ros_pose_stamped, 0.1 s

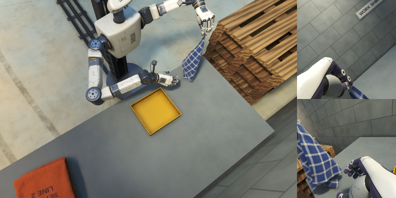R 532 38 961, -15 80 -59, 97 23 7, 50, tips 15 14 124, 21 79 126, 4 79 125, -13 79 121, -28 82 109. L 555 212 1236, 50 -18 -85, -79 31 -53, 0, tips 11 -45 123, 21 -45 124, 4 -49 127, -13 -47 122, -27 -49 109. Base. Camera 878 -531 2006, -28 29 -91, 68 73 2
right_pose: {position: {x: 0.5316, y: 0.0376, z: 0.9614}, orientation: {x: -0.539, y: -0.709, z: -0.304, w: 0.339}}
right_gripper: {position: 0.0500}
right_thumb: {thumb_x: 0.0152, thumb_y: 0.0142, thumb_z: 0.1241}
right_index: {index_x: 0.0207, index_y: 0.0792, index_z: 0.1256}
right_middle: {middle_x: 0.0042, middle_y: 0.0792, middle_z: 0.1255}
right_ring: {ring_x: -0.0126, ring_y: 0.0794, ring_z: 0.1211}
right_little: {little_x: -0.0277, little_y: 0.0820, little_z: 0.1095}
left_pose: {position: {x: 0.5555, y: 0.2122, z: 1.2356}, orientation: {x: -0.542, y: 0.793, z: -0.223, w: 0.163}}
left_gripper: {position: 0.0000}
left_thumb: {thumb_x: 0.0114, thumb_y: -0.0451, thumb_z: 0.1228}
left_index: {index_x: 0.0209, index_y: -0.0448, index_z: 0.1237}
left_middle: {middle_x: 0.0035, middle_y: -0.0493, middle_z: 0.1270}
left_ring: {ring_x: -0.0126, ring_y: -0.0470, ring_z: 0.1217}
left_little: {little_x: -0.0272, little_y: -0.0489, little_z: 0.1094}
base: {forward: 0.0000, left: 0.0000, turn_left: 0.000}

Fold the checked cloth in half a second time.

right_pose: {position: {x: 0.5285, y: 0.0477, z: 0.9634}, orientation: {x: -0.558, y: -0.673, z: -0.328, w: 0.357}}
right_thumb: {thumb_x: 0.0152, thumb_y: 0.0142, thumb_z: 0.1242}
right_middle: {middle_x: 0.0042, middle_y: 0.0790, middle_z: 0.1254}
right_little: {little_x: -0.0277, little_y: 0.0821, little_z: 0.1094}
left_pose: {position: {x: 0.5587, y: 0.2233, z: 1.2610}, orientation: {x: -0.593, y: 0.748, z: -0.229, w: 0.190}}
left_thumb: {thumb_x: 0.0171, thumb_y: -0.0591, thumb_z: 0.1177}
left_index: {index_x: 0.0199, index_y: -0.0394, index_z: 0.1215}
left_middle: {middle_x: 0.0049, middle_y: -0.0415, middle_z: 0.1233}
left_ring: {ring_x: -0.0126, ring_y: -0.0472, ring_z: 0.1216}
left_little: {little_x: -0.0273, little_y: -0.0491, little_z: 0.1094}
